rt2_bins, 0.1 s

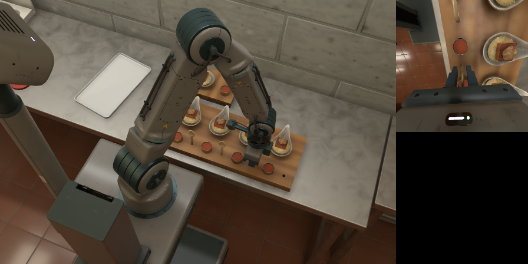R 305 -241 66, 0 2 -100, 100 1 0, 21. Base. Camera -364 -349 1279, 49 22 -85, 39 -92 -1

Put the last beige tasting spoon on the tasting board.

0 128 128 128 128 128 128 207 128 128 128
